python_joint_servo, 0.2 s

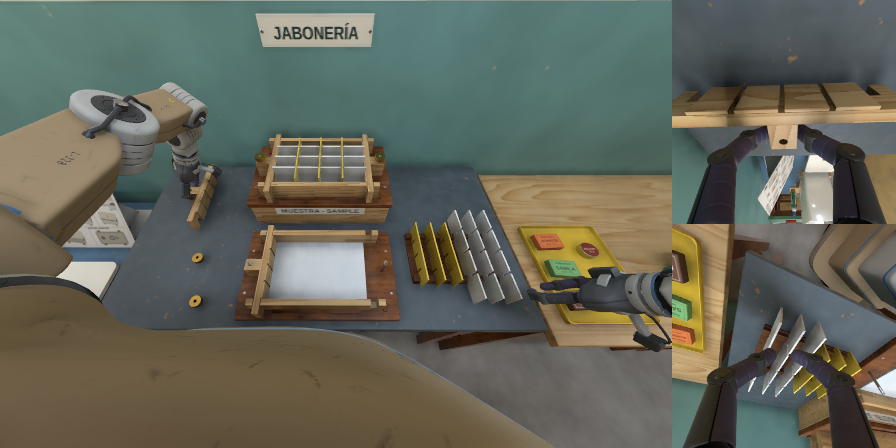R joints 66 79 -74 128 -67 -12 9, 331 -363 132, 28 19 -94, -58 82 0, 16, tips 0 -16 146, 0 16 147. L joints 80 31 -125 24 -69 10 109, 428 589 51, -11 37 -92, -96 -29 0, 23, tips 0 19 145, 0 -20 146. Torso joints 587. Base. Head 15 57. Camera 85 18 603, 52 14 -84, 26 -97 0
right.servo_j([1.160, 1.381, -1.284, 2.233, -1.174, -0.207, 0.162])
right.gripper.move(0.016)
right.move_thumb(0.000, -0.016, 0.146)
right.move_index(0.000, 0.016, 0.147)
left.servo_j([1.395, 0.532, -2.186, 0.427, -1.212, 0.178, 1.906])
left.gripper.move(0.023)
left.move_thumb(0.000, 0.019, 0.145)
left.move_index(0.000, -0.020, 0.146)
torso.move(0.587)
base.move(0.000, 0.000, 0.000)
head.move(0.261, 0.995)

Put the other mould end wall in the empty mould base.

left.servo_j([1.458, 0.592, -2.128, 0.539, -1.266, 0.098, 1.912])
left.gripper.move(0.009)
left.move_thumb(0.000, -0.005, 0.133)
left.move_index(0.000, 0.017, 0.127)
